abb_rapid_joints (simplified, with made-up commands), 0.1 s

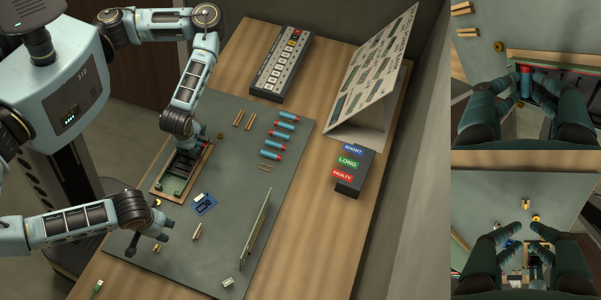R joints 106 53 -108 106 -68 71 39, 457 -158 104, -5 31 -95, -99 -14 1, 12, tips 19 -14 131, 19 14 131, -19 14 131, -19 -14 131. L joints 100 31 -110 115 -88 98 -1, 370 163 47, -7 43 -90, 10 -89 -44, 17, tips 19 18 130, 19 -15 130, -19 -15 130, -19 17 131. Torso joints 635. Base. Camera 890 -573 1199, -29 52 -80, 87 49 0
T_ROB_R: MoveAbsJ [106.5,53.3,-107.9,105.5,-67.6,71.3,39.2], v10, fine, tool0;
T_ROB_R: g_MoveTo 11.8;
T_ROB_R: Set_thumb [18.6,-13.9,131.2];
T_ROB_R: Set_index [18.6,14.1,131.4];
T_ROB_R: Set_middle [-18.6,13.9,131.1];
T_ROB_R: Set_ring [-18.6,-13.9,131.1];
T_ROB_L: MoveAbsJ [100.0,30.6,-110.4,115.1,-88.0,98.4,-0.8], v10, fine, tool0;
T_ROB_L: g_MoveTo 16.7;
T_ROB_L: Set_thumb [18.6,17.5,129.8];
T_ROB_L: Set_index [18.6,-15.4,130.0];
T_ROB_L: Set_middle [-18.6,-15.5,130.4];
T_ROB_L: Set_ring [-18.6,17.4,130.5];
Set_torso [635.2];
Set_base [0.0,0.0,0.0];

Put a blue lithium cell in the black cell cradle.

T_ROB_R: g_MoveTo 11.6;
T_ROB_R: Set_thumb [18.6,-13.6,130.9];
T_ROB_R: Set_index [18.6,14.0,131.4];
T_ROB_R: Set_middle [-18.6,13.6,131.4];
T_ROB_R: Set_ring [-18.6,-13.6,131.4];
T_ROB_L: MoveAbsJ [100.3,30.8,-110.1,115.2,-87.6,98.8,-1.0], v20, fine, tool0;
T_ROB_L: g_MoveTo 16.8;
T_ROB_L: Set_thumb [18.6,16.4,129.8];
T_ROB_L: Set_index [18.6,-16.5,130.1];
T_ROB_L: Set_middle [-18.6,-16.5,130.5];
T_ROB_L: Set_ring [-18.6,17.8,130.4];
Set_base [-0.1,0.0,0.0];
